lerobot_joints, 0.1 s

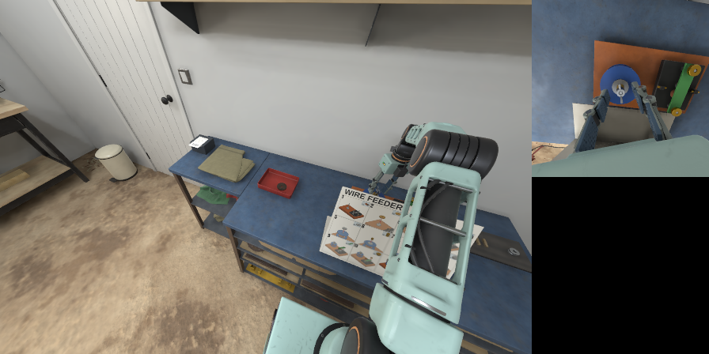R joints 8 59 -4 58 4 63 -33, 676 -114 931, 0 0 -100, 35 -94 0, 50. Torso joints 405. Base. Camera -5 165 1543, 65 26 -71, 37 -93 0
{"j1.pos": 8.0, "j2.pos": 59.0, "j3.pos": -4.3, "j4.pos": 57.5, "j5.pos": 4.2, "j6.pos": 63.3, "j7.pos": -32.6, "grip.pos": 36, "t1.pos": 405.1, "forward.pos": 0.0, "left.pos": 0.0, "turn_left.pos": 0.0}

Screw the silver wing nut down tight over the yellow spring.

{"j1.pos": 10.8, "j2.pos": 59.1, "j3.pos": 1.4, "j4.pos": 57.3, "j5.pos": -1.2, "j6.pos": 63.4, "j7.pos": -57.5, "grip.pos": 36, "t1.pos": 405.1, "forward.pos": 0.0, "left.pos": -0.1, "turn_left.pos": 0.0}
